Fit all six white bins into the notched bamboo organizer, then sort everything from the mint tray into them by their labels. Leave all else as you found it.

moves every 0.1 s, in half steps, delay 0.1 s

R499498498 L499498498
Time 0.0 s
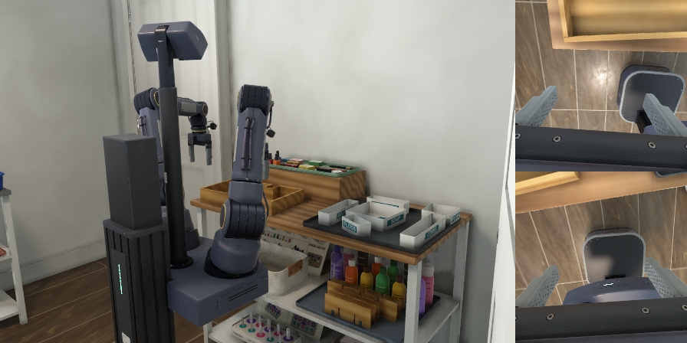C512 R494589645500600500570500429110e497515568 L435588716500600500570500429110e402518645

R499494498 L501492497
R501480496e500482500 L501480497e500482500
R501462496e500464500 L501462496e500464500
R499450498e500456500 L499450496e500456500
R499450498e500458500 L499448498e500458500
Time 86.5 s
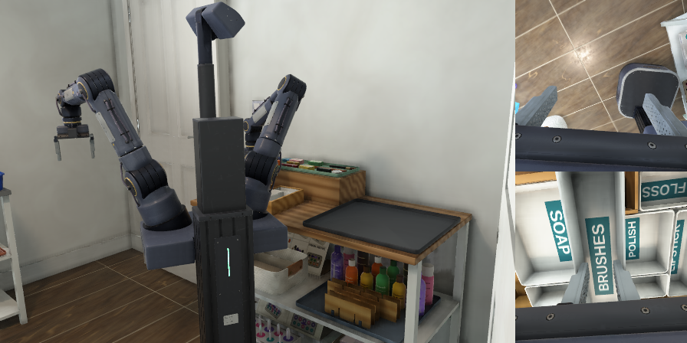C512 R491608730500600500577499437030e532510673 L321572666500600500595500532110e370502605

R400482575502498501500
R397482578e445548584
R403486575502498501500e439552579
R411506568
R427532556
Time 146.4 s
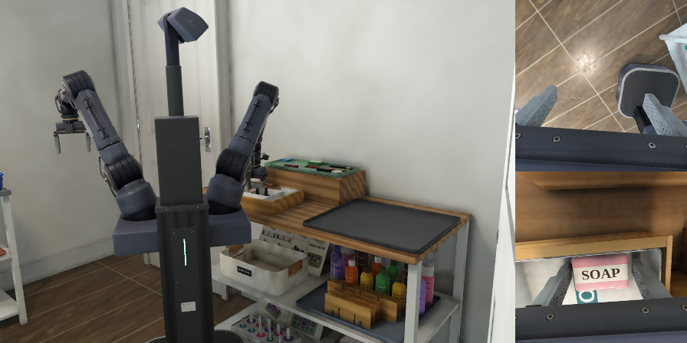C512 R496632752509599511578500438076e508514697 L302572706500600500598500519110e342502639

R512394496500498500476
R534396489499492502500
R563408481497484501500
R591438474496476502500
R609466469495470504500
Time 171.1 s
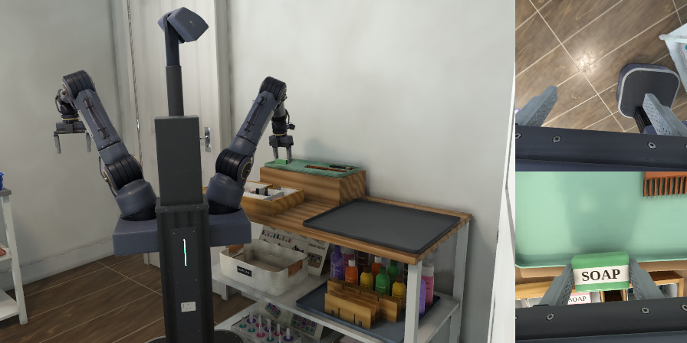C512 R525599762510599511576500436065e514511684 L302572706500600500598500519110e342501639

R383520452
R389524454500498500500
R388530455500496500500
R393540456
R413564465499498502500e493512536
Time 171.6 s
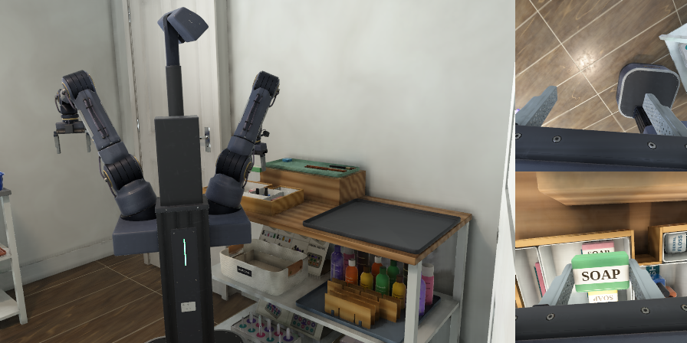C512 R494606750510599512578500437065e507505680 L302572706500600500598500519110e342501639

R438586474e496524557
R467596485e497532567
R492588495
R499568497
R501540498500500500511
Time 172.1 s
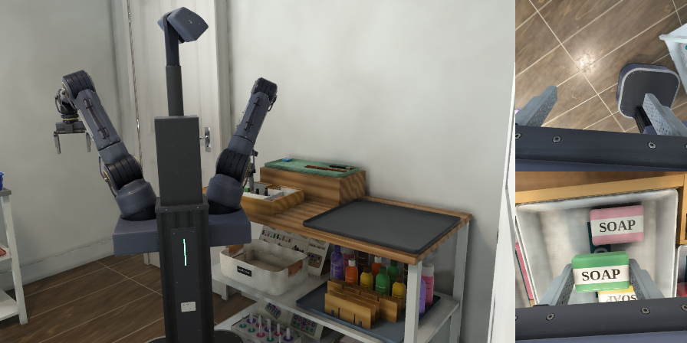C512 R483629746509599511578500438065e506512694 L302572706500600500598500519110e342501639

R501520498
R501508498
hold
hold
hold
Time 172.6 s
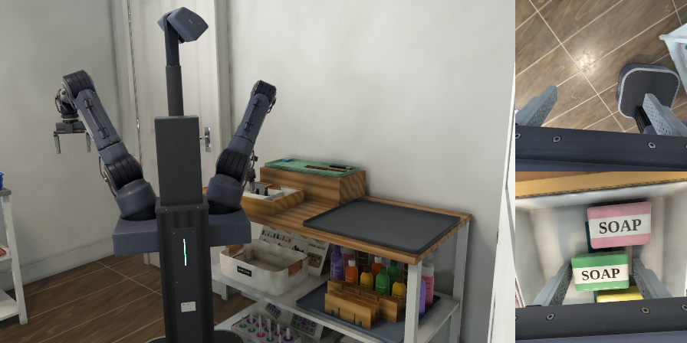C512 R483633746509599511578500438076e505514698 L302572706500600500598500519110e342501639

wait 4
R503500499
hold
hold
hold
R499476497
R501448498
R503414499
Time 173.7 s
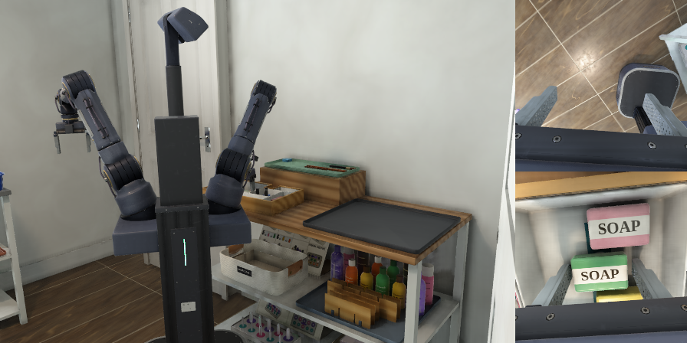C512 R483632746509599511578500438076e505513697 L302572706500600500598500519110e342501639

R508392498500498500460
R525386498500496500460
R549390499499492502460
R578418501496470502500
R602444502496448502500
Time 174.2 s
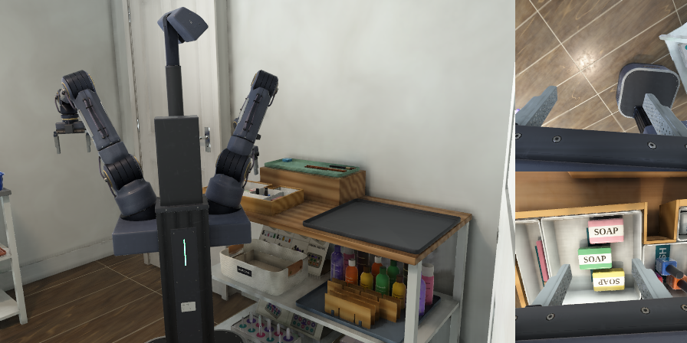C512 R489604746508599511580500440076e506504677 L302572706500600500598500519110e342501639

R619470501496442502472
R625486499494444501500
R625494499496448499500
R624494500496448499500
R625496499496448499500
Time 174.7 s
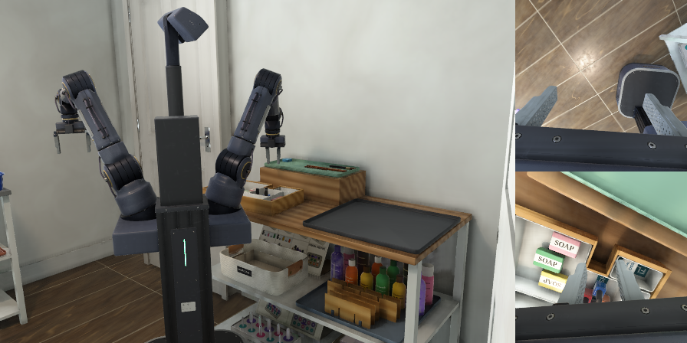C512 R519596746501600509599500485033e510504670 L302572706500600500598500519110e342501639

R623496499496448499500e541528522
R625494499497446498500
R626494497495448497500
R624496497495450497500
R623496499498448496500
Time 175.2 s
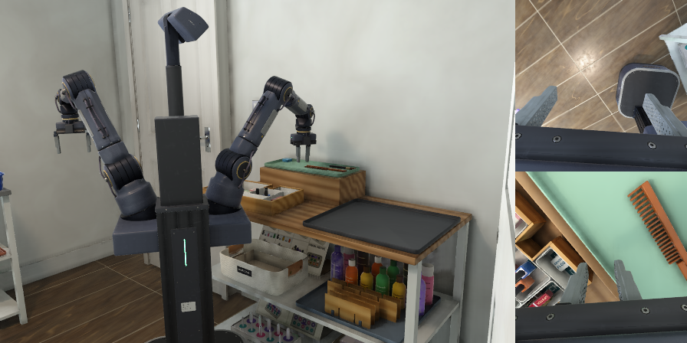C512 R553595746498600504594501533033e520512677 L302572706500600500598500519110e342501639

R623494499498448496500
R615494499496452495500
R592496498498462496500
R566498498499472497500
R532496499499486497500
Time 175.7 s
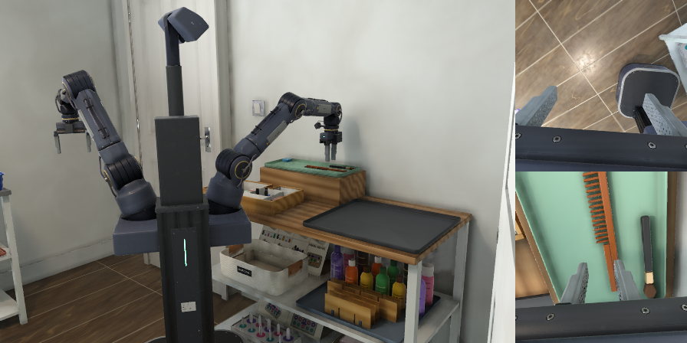C512 R584594745498600500571501570033e534528686 L303572706500600500598500519110e342501639

R509496501
hold
hold
R499498497
hold
R498498496
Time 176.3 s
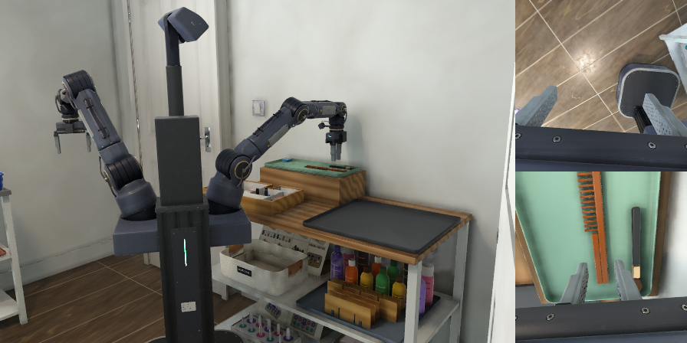C512 R588594745500600500567500574033e535531688 L303572706500600500598500519110e342501639

hold
hold
hold
R483520511
R471544522
R476554518
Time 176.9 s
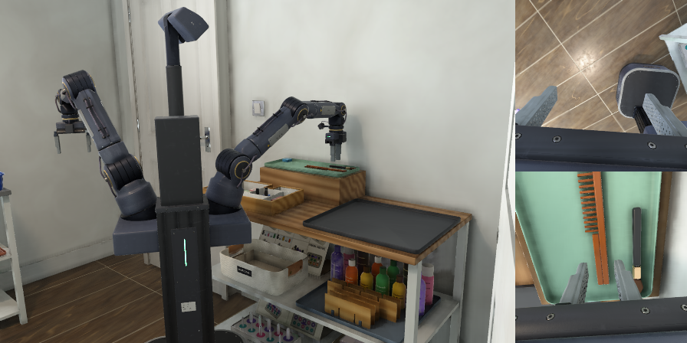C512 R587596746500600500567500574033e535531688 L303572706500600500598500519110e342501639

R488546507500500500477
R496528499
R498510499
hold
hold
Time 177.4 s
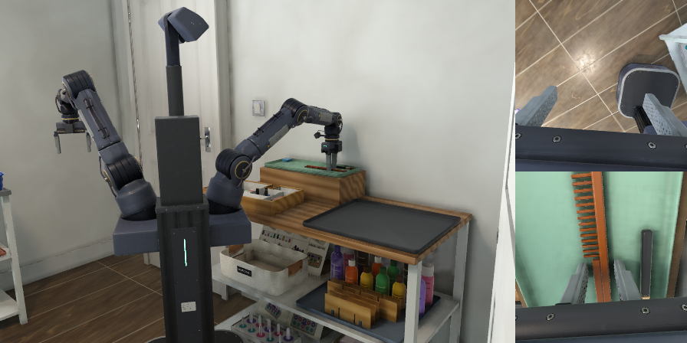C512 R584606749500600500567500574031e536533689 L303572706500600500598500519110e342501639

hold
R499496497
R499484497
R499472497
R498464499
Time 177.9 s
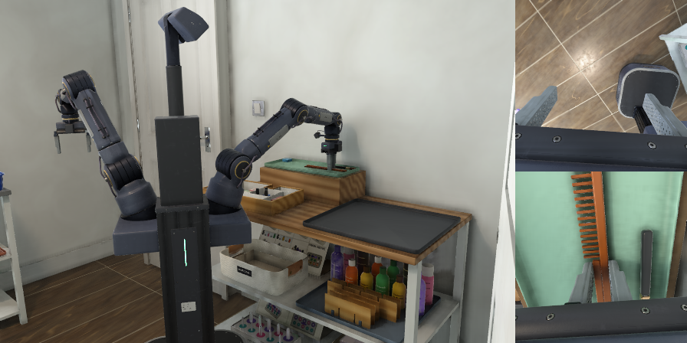C512 R584605749500600500567501574019e535532689 L303572706500600500598500519110e342501639

R498466499
R499478497
hold
hold
hold
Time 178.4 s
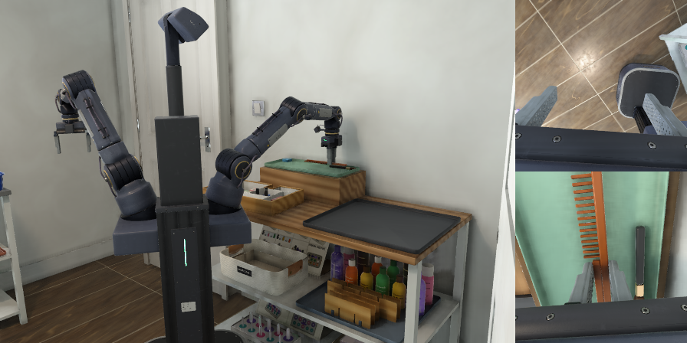C512 R584599749500600500567500574019e534531689 L303572706500600500598500519110e342501639

R479498489
R450498477
R420498462
R396500451500498500500e455426437
R385502446
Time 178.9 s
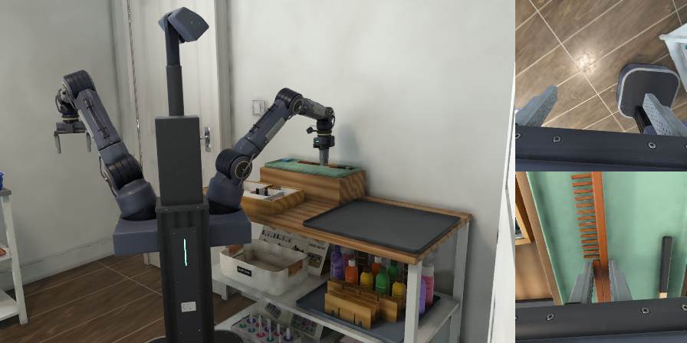C512 R572599744500600500567500575019e530522683 L303572706500600500598500519110e342501639

R380504445499496502500
R382508446
R383514445
R385518446502498501500
R386518447
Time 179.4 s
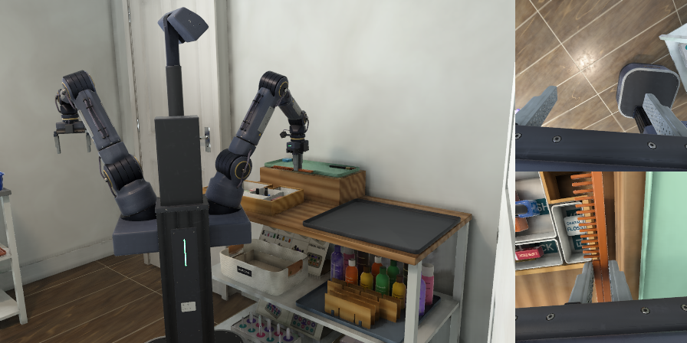C512 R540602730500600500565500576019e515506668 L302572706500600500598500519110e342502639

R386518447499498502500
R388518448
R385518446499496502500
R386516447
R388518448499498502500
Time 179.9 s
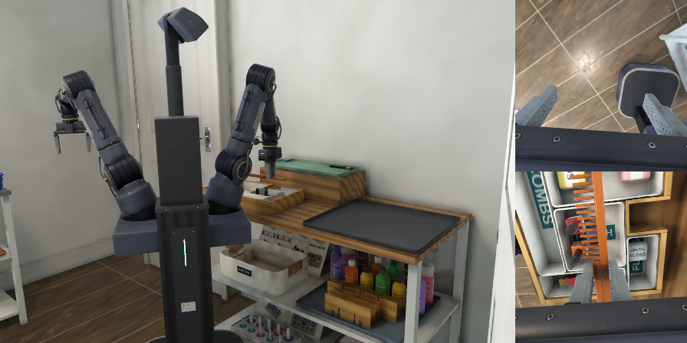C512 R509607716500600500563499578019e502499657 L302572706500600500598500519110e342502639

R393522449499498502500
R420542462
R449564476
R478570490
R493566496
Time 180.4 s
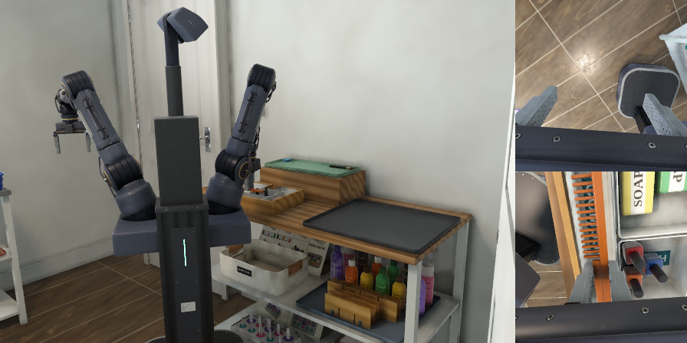C512 R487619706500600500562500578019e503499658 L302572706500600500598500519110e342502639

R498552496e541528561
R498538496502498501510e531524544
R500520500503498499505e516514523
R501508498501500498500
R501500498
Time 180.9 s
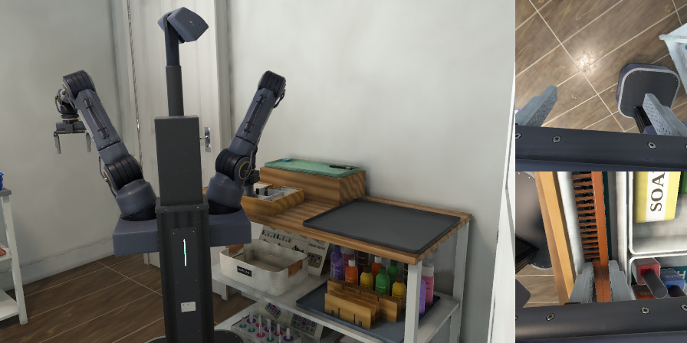C512 R486630706500600500562500579021e513506672 L302572706500600500598500519110e342501639

hold
hold
hold
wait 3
R503500499
hold
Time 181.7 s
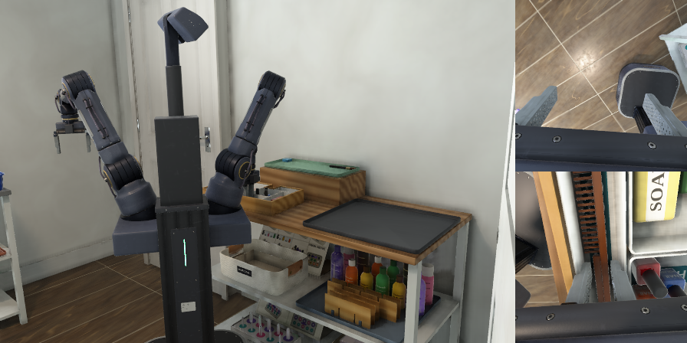C512 R487630706500600500562500578024e513506672 L302572706500600500598500519110e342502639

hold
hold
R501474498
R501444498
R507410500
R518390505500500500540
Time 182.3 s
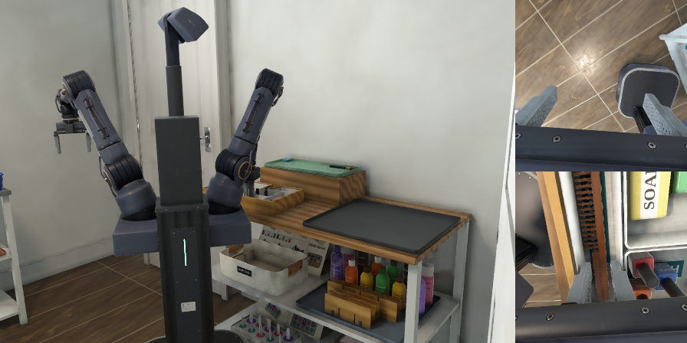C512 R487624706500600500562500578024e509502665 L302572706500600500598500519110e342502639

R542386516499500502540
R570406524499500502540
R597436535499500502540
R615466540500502500540
R627484543498502499531
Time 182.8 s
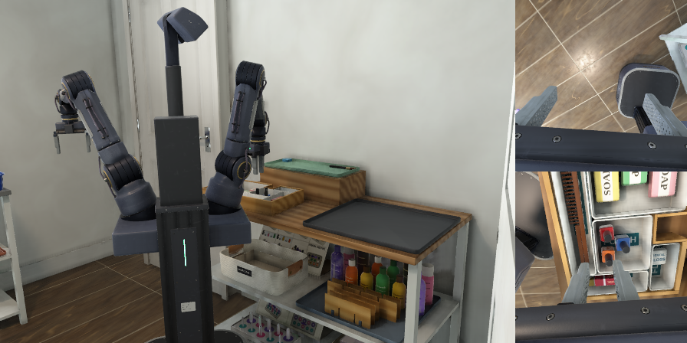C512 R501599712499600501562500578037e494496647 L302572706500600500598500519110e342502639

R627492543
R629496544
R627496543501502498500
R627494543
R627494543501502498500
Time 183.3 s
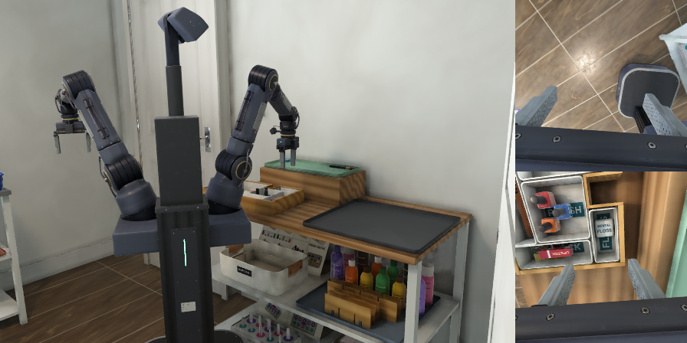C512 R534596723499600500563501578068e506500660 L302572706500600500598500519110e342502639

R626496542
R626496545499502497500e570554553
R626496545
R626496542
R612496537501502498500
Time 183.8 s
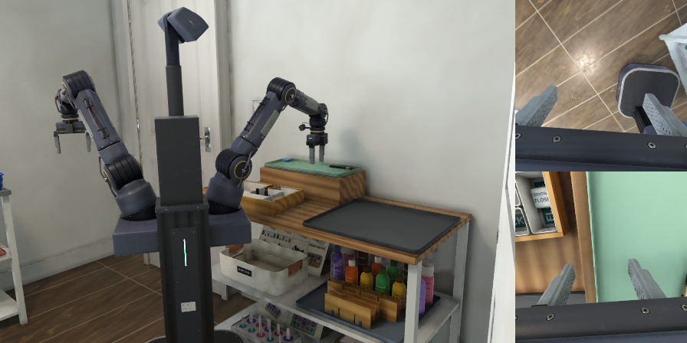C512 R568594736499600500564501577068e524514675 L302572706500600500598500519110e342501639

R601496535
R586496530
R572496526
R548498517500502500500
R522500507
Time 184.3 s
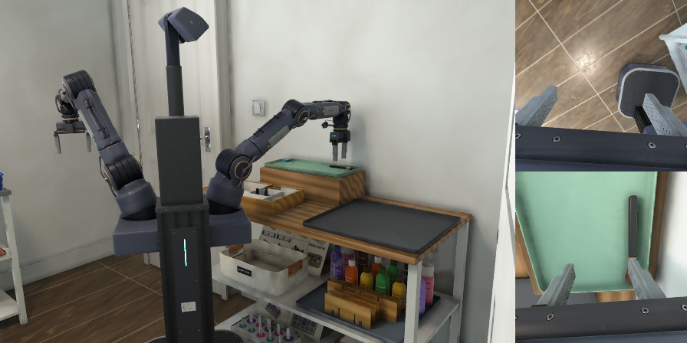C512 R594593744499600500564500577068e537536690 L303572706500600500598500519110e342501639

R506500499
hold
hold
R498498499
hold
R497496498
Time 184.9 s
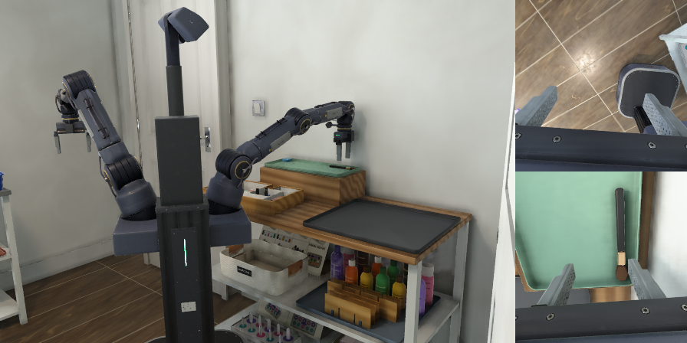C512 R597593746499600500565500576068e539542694 L303572706500600500598500519110e342501639

hold
R497498498
hold
hold
R484502513500500500504
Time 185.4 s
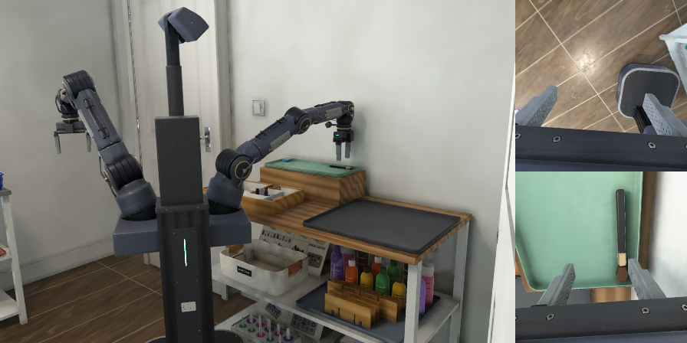C512 R597593746499600500565500576068e539541694 L303572706500600500598500519110e342501639

R467508531
R447516551
R435524563501498498500
R448536547
R469544525
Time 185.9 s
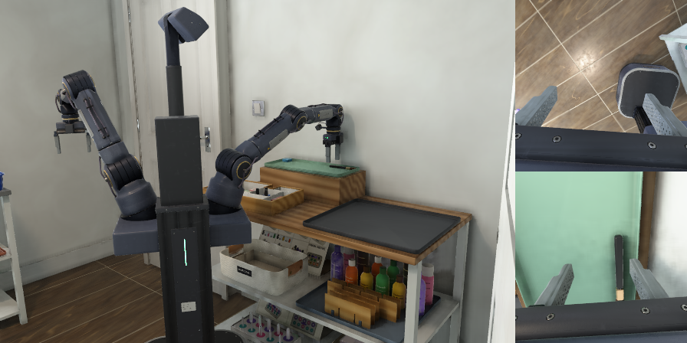C512 R585598758500600500564500577072e535539697 L303572706500600500598500519110e342501639

R489538510
R497524501500500500460
R499512497500500500460
R499504497500500500460
R499500497500500500460
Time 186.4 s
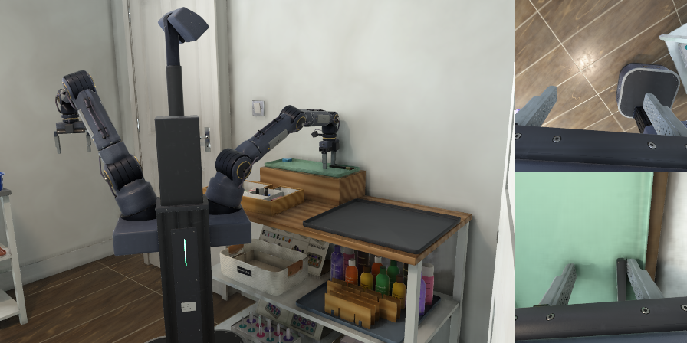C512 R583606760500600500564500577058e534540699 L303572706500600500598500519110e342501639

R499500497500500500460
R499498497500500500471
hold
hold
hold
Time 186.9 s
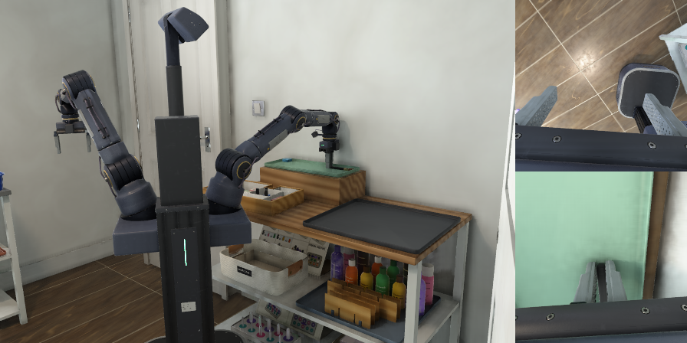C512 R583606760500600500564500577011e534540699 L303572706500600500598500519110e342501639

R498498499500500500495
R498496499
R499484497
R499472497
R498466496
R497468498
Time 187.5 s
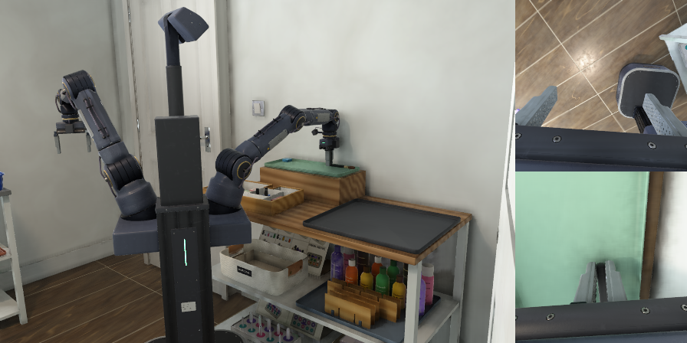C512 R583602760500600500564500577011e534540699 L303572706500600500598500519110e342501639

R498478499
hold
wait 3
R499498497
R501498496
hold
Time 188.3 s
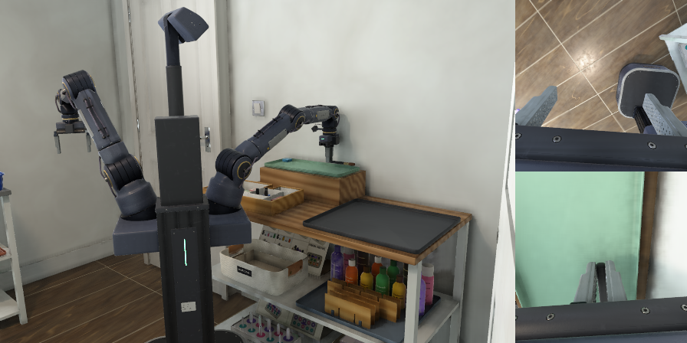C512 R583599760500600500564500577011e533539699 L303572706500600500598500519110e342501639

hold
hold
R471496500500510500500
R439494505500522500500
R405492510500534500500
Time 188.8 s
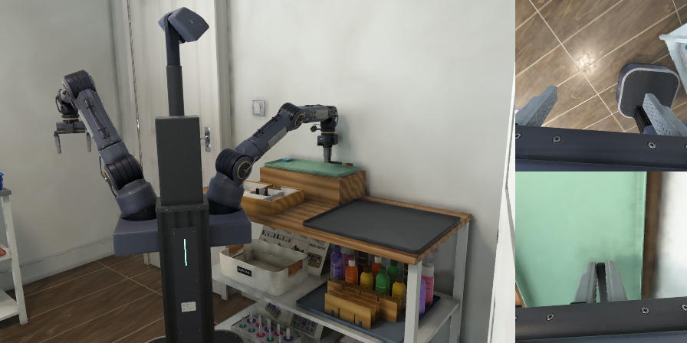C512 R579599760500600500568500573011e533537698 L303572706500600500598500519110e342501639

R380492512500544500500
R368494511500548500500
R364496514500550500500
R367500513500552500500e459462493
R361504514502556501500
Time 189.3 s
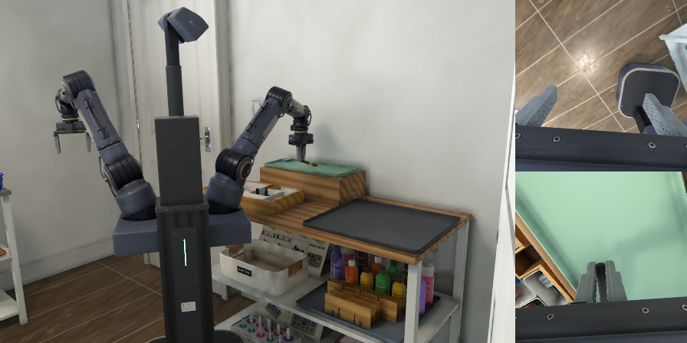C512 R546598765500600500592500538011e520520694 L302572706500600500598500519110e342501639

R365506512501554503500
R364508514499554502500
R369514514500552500500
R366518515500552500500
R364522514499554502500
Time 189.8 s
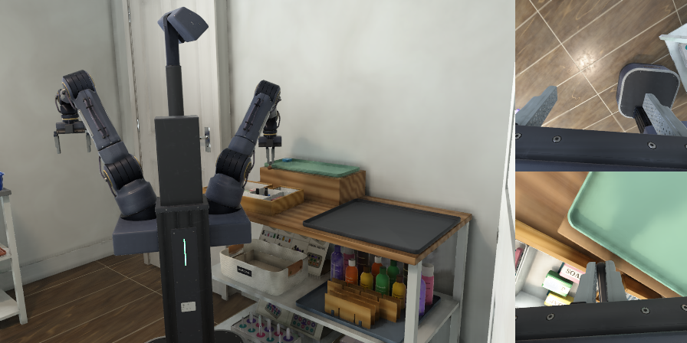C512 R509601769501600500599499489011e509514695 L302572706500600500598500519110e342501639

R367526513501556503500
R371530514502554501500
R377538513500552500500
R408556509500538500500
R442572505502524501500
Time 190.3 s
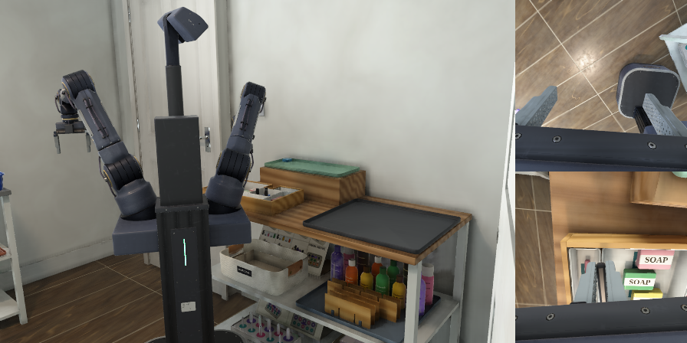C512 R475610773500600500583499444011e495515705 L302572706500600500598500519110e342501639

R477574502502512501500e490532534
R494572501
R502554501
R503540499500500500510
R503520499500500500506
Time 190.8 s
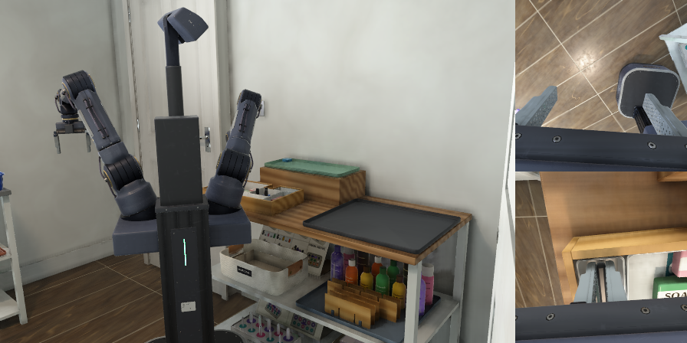C512 R470628774500600500578500438011e490523714 L302572706500600500598500519110e342502639

R503508499
R501500498
hold
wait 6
R503500499
hold
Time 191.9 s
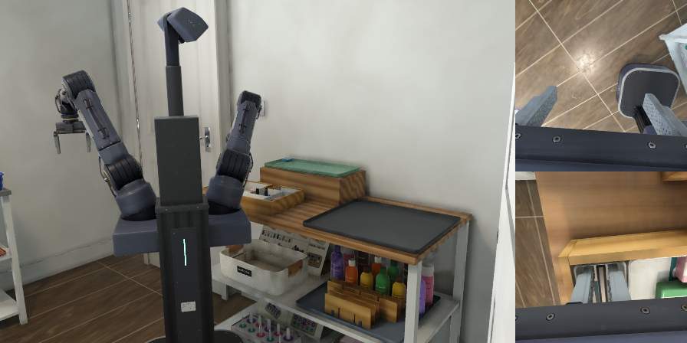C512 R470630774500600500578500438017e490524715 L302572706500600500598500519110e342502639

hold
R501498498
hold
R501494498
R501474498
R501448498
R506416502
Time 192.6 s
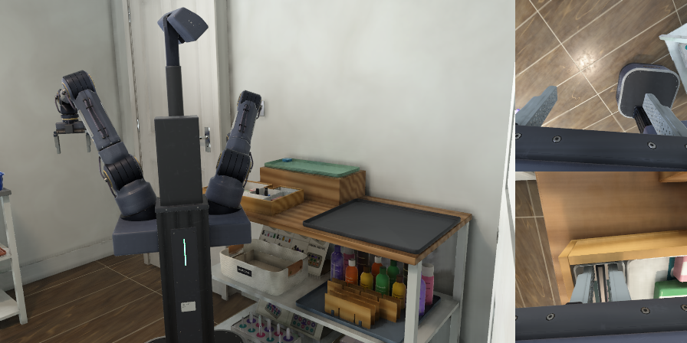C512 R470628775500600500578500438017e490523714 L302572706500600500598500519110e342502639

R516392508503500499483
R548400525505502496500
R580428543510504492500
R603456558511504490500
R610472562512504489500
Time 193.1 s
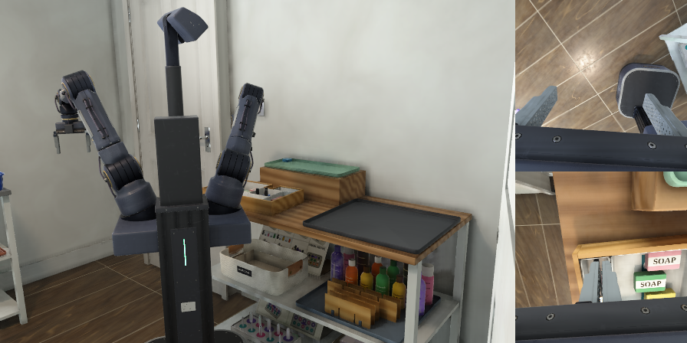C512 R480605780503600504577500437000e493516707 L302572706500600500598500519110e342502639

R614478563512506489500
R614476563512506489500
R616478564515506488500
R612482562515504488500
R612484562512504489500
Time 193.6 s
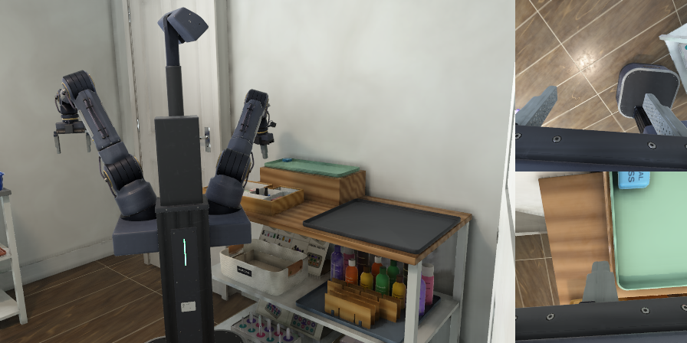C512 R510599797513598515574500433000e498524712 L302572706500600500598500519110e342502639

R606488557512506489500
R585494546510504492500
R558496531507502493500
R530496517
hold
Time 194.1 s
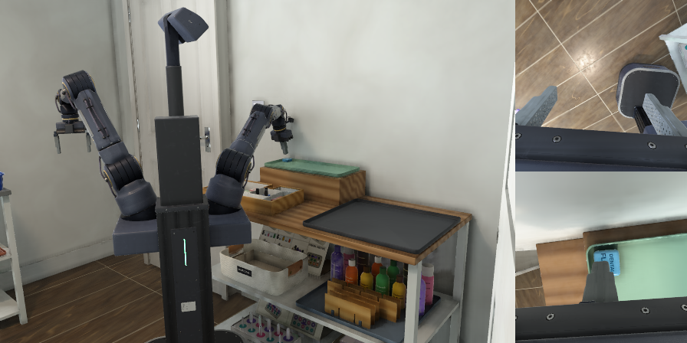C512 R535596811522595523572500430000e503539721 L303572706500600500598500519110e342502639

hold
hold
hold
hold
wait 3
R498514499
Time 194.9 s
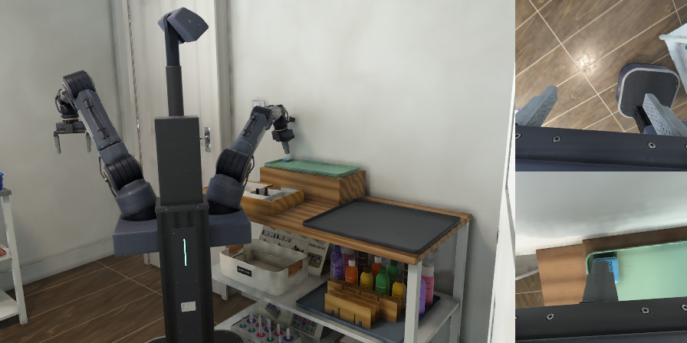C512 R537596812523594523572500430000e503540722 L302572706500600500598500519110e342502639

R500530500
R500532500
R499522497
R499510497
R502504497
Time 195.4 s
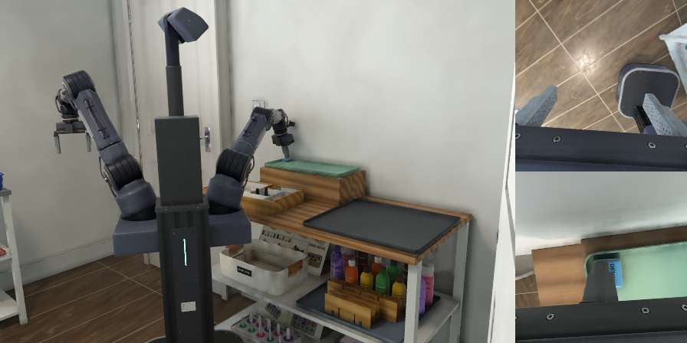C512 R536602812523594523572500430000e503541723 L302572706500600500598500519110e342502639

R507504493
R513504487
R519504482
R521504478
R520504480
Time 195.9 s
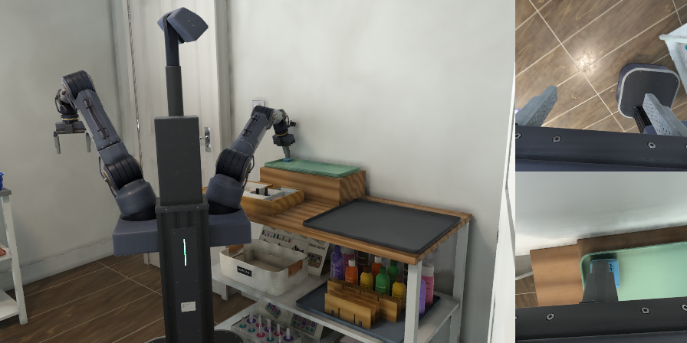C512 R538602811523594524572500430000e505540721 L302572706500600500598500519110e342502639

R519504482
hold
R506502494
R505488496
R502472497499500502540
